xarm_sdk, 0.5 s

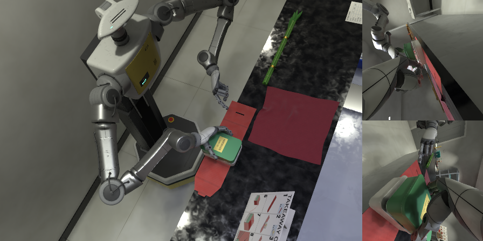R 554 -149 89, 64 0 -77, 4 100 4, 104, tips 8 -13 131, 26 114 133, 7 105 136, -10 109 132. L 494 124 55, 95 -1 -31, 0 100 -3, 0, tips 27 -85 102, 31 -119 131, 5 -44 70, -11 -40 64. Base. Camera 846 -624 1451, -34 33 -88, 88 45 -17
right.set_servo_cartesian([554.0, -149.1, 89.2, 177.3, 39.9, 175.9])
right.set_gripper_position(850)
right.move_thumb(8.5, -13.2, 130.5)
right.move_index(25.6, 114.3, 133.2)
right.move_middle(7.3, 105.3, 136.1)
right.move_ring(-10.5, 108.7, 131.7)
left.set_servo_cartesian([493.7, 124.3, 54.6, -174.4, 71.7, -174.5])
left.set_gripper_position(0)
left.move_thumb(27.2, -85.1, 102.2)
left.move_index(31.3, -119.0, 130.8)
left.move_middle(5.4, -43.6, 70.3)
left.move_ring(-10.7, -40.4, 63.5)
base.move(0.0, 0.0, 0.0)

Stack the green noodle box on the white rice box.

right.set_servo_cartesian([552.2, -144.7, 81.6, 178.0, 38.0, 177.1])
right.set_gripper_position(753)
right.move_thumb(2.5, -3.3, 131.6)
right.move_index(24.7, 107.6, 135.3)
right.move_middle(6.6, 93.1, 135.3)
right.move_ring(-9.9, 102.9, 132.6)
left.set_servo_cartesian([493.6, 124.4, 54.6, -174.3, 71.7, -174.4])
left.move_thumb(27.2, -84.8, 102.4)
left.move_index(31.5, -119.6, 130.9)
left.move_middle(5.7, -43.5, 70.2)
left.move_ring(-10.6, -40.4, 64.2)
